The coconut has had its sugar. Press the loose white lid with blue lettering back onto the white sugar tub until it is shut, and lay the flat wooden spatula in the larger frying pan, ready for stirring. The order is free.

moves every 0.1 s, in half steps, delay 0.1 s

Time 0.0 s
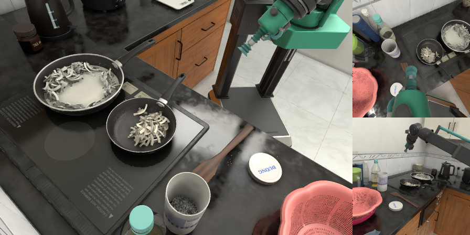C551 R536560336441577475444484581040e576531368

hold
R513516498494502499500
R534538492488502497500
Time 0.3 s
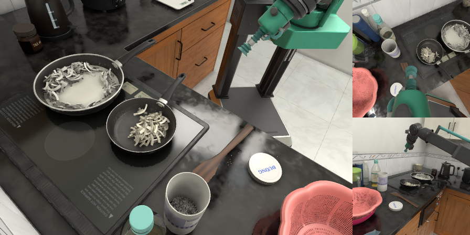C551 R536560336441577475444484582040e576531368

R549554488477504493500
R552558488463508488500
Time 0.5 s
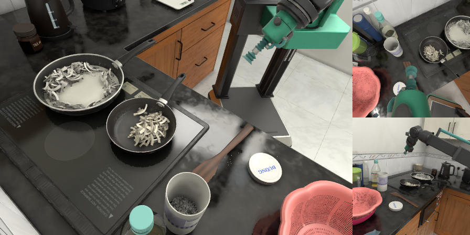C551 R540565335442576471445490583040e579535369

R548554491455512484500
R543548490453512481500
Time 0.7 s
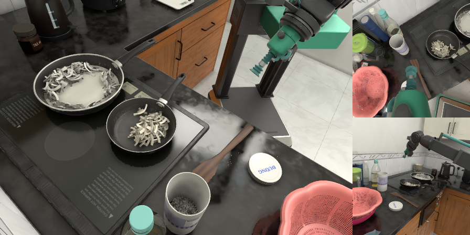C551 R546572334445574462448505585040e583541372

R538544491453512478500
R535542493455514477500
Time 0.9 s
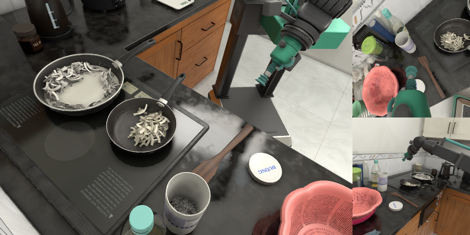C551 R550577333448571451453524585040e586547376

R534540492455514474500
R534540492458514472500
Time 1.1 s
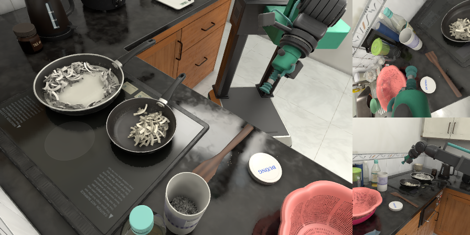C551 R554581332452566443461542582040e589553380

R534540492460516467500
R534542492465516467500
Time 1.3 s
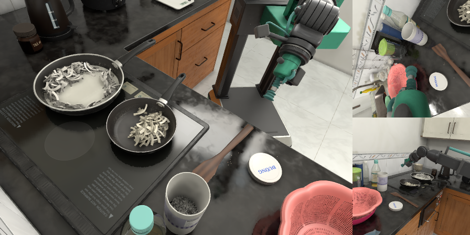C551 R557585332455562436471558576040e591559383

R537546492468520464500
R537548492474524459500
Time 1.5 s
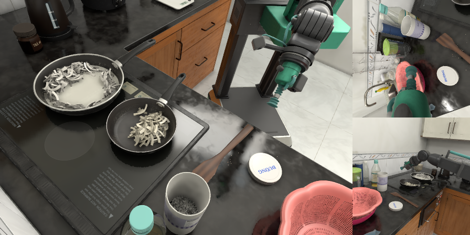C551 R561590331459559430484570569040e592564385

R537546492486526458500
R534546492497526457500
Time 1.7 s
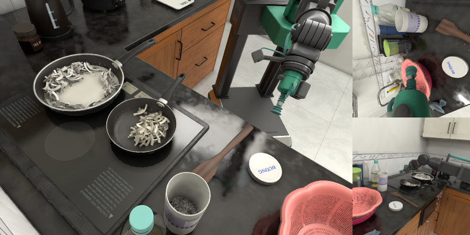C551 R565595330461559429502577564040e595569386

R534544492507526457500
R530544493514526456500
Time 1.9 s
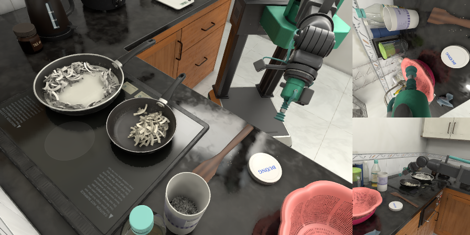C551 R569600329465565433520575563040e597571384

R525542493521524459500
R524542495527524459500
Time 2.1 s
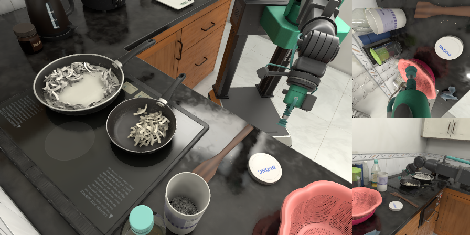C551 R572605328470574440537567564040e598572381

R522544496529526463500
R519544495533524467500
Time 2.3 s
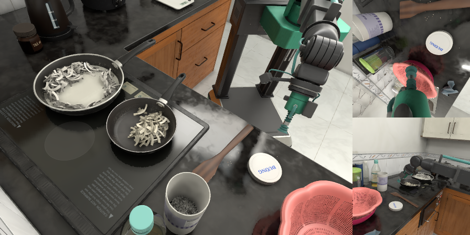C551 R574609328476584451552554567040e597572375

R516546495537524469500
R515548496538524471500
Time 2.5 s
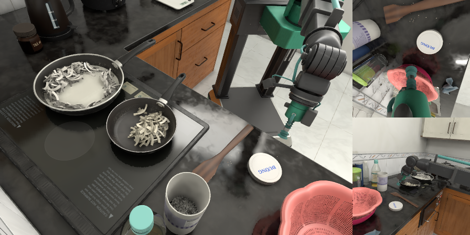C551 R576614327483592464563539567040e596572369

R515556496539524473500
R513562498539522475500
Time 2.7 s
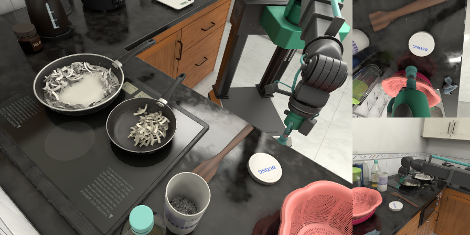C551 R578619327490597479573522565040e594574362

R510566497529516483500
R506566498520510490500
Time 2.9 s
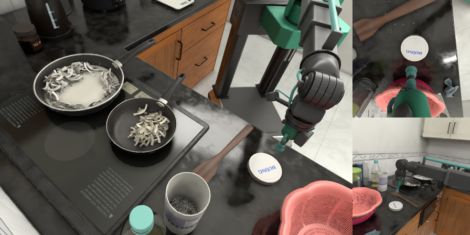C551 R579626327497600493579507561040e592578354

R503550500511506494500
R500522500
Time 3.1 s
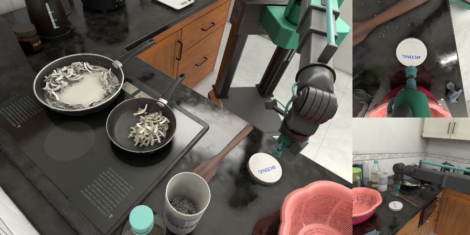C551 R580633327500600499581501559040e590584350

hold
hold
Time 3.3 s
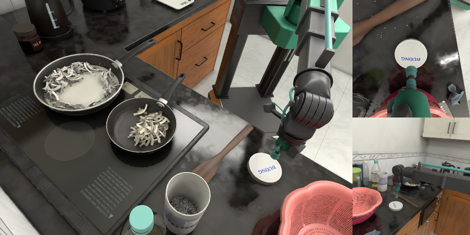C551 R580635327500600500581500559040e590587350

R500504500
R500520500
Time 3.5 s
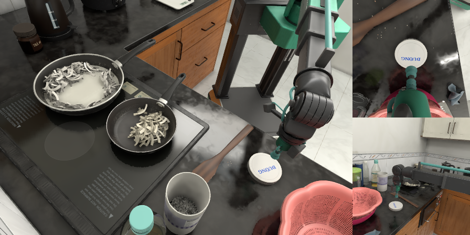C551 R580635327500600499581500559040e590587350

R498538501501500502500
R497550500
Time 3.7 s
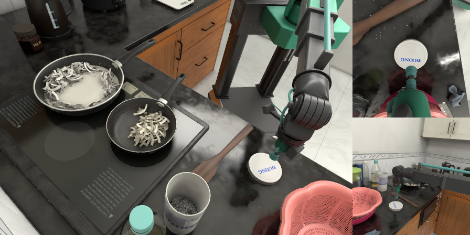C551 R580637327500600499581500559040e590588350

R500552500500500500460
R500544500
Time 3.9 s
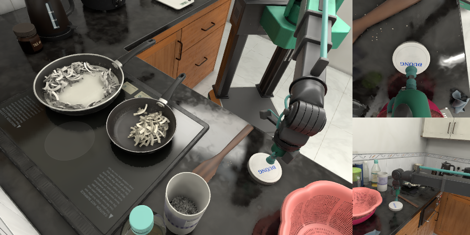C551 R580643327500600500581500559040e590593349

R498538501
R500528500
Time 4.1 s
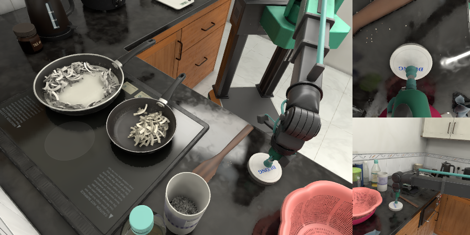C551 R580648327500600500581500559040e590597350

R500520500
hold
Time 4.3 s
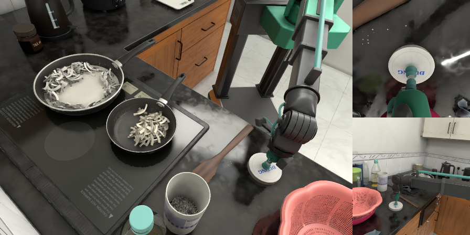C551 R580650327500600500581500559000e590600350

hold
hold
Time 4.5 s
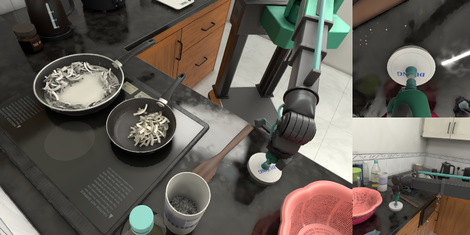C551 R580651327500600500581500559000e590601350

R500476500
R499452498
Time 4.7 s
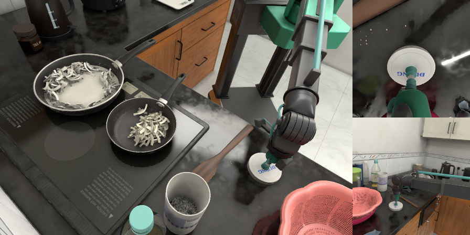C551 R580651327500600500581500559000e590601350

R496430498
R491414494
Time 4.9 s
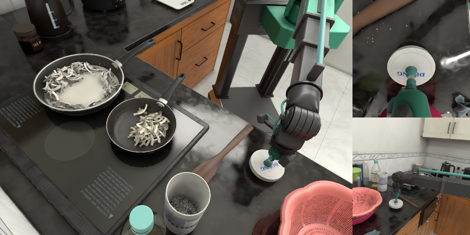C551 R579644327500600500581500559000e590597350

R482402489502498499500
R471398482
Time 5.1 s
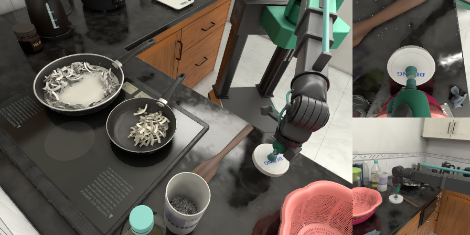C551 R578635326500600500581500559000e589589349

R455400474
R443406468
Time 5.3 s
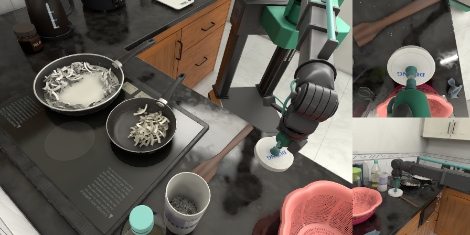C551 R575623324500600500581500559000e586579347

R431422462
R420434455
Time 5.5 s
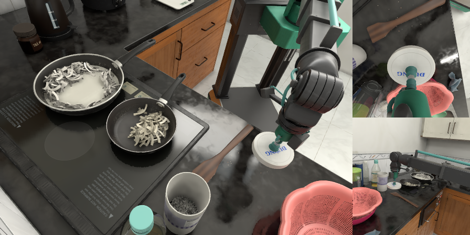C551 R568614320500600500581500559000e581570343

R414450450
R407462447
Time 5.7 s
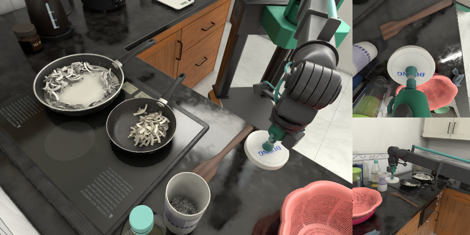C551 R559607315500600500581500559000e573564338

R410476451
R415484454
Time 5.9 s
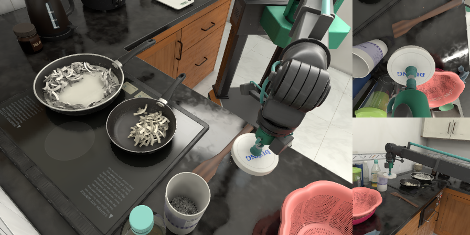C551 R549604309500600500581499559000e564560332

R427490460
R447494470
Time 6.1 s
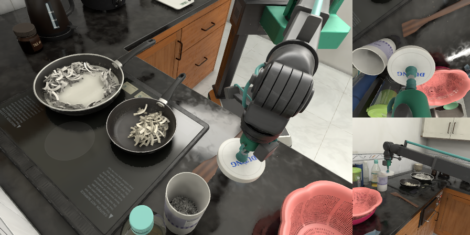C551 R540602304500600500580499559000e555558327

R469496483
hold
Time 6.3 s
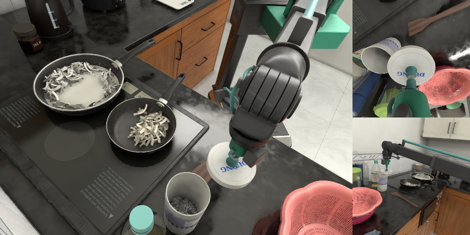C551 R536602302500600500581499559000e549557323

hold
hold
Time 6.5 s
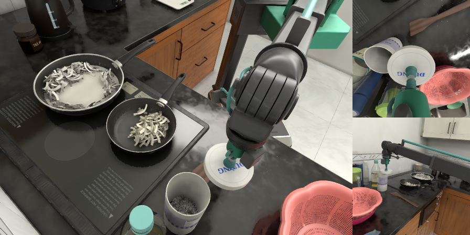C551 R535602301500600500581500559000e548557322

R475502487
R447504473
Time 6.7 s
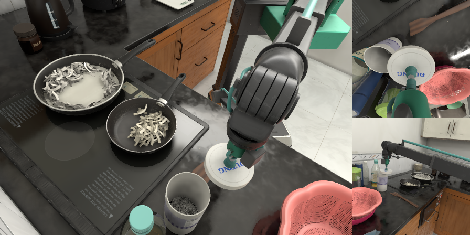C551 R535602301500600500581500559000e548557322

R429508463500502500500
R428510462
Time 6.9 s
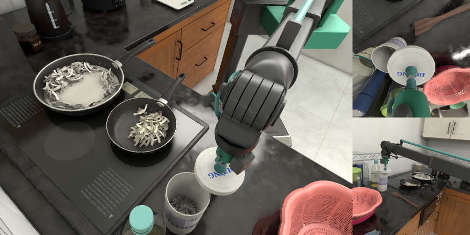C551 R528602298500600500581500559000e543557319

R437518467
R451528475
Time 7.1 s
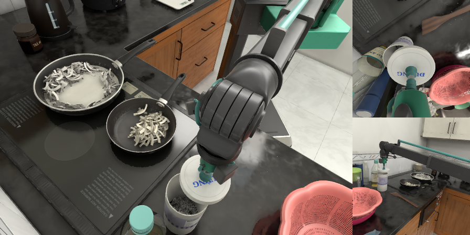C551 R520603294500600500581500559000e536558315

R475532487
R491530494
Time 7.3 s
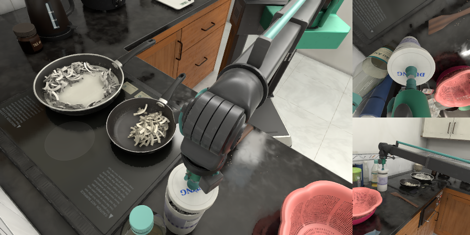C551 R516607291500600500581500559000e530561312

R497524500
R498520501
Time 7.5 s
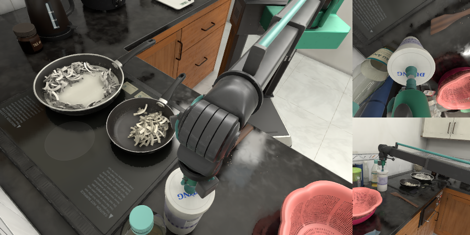C551 R515610291500600500581500559000e529564311

R500518500
R500518500
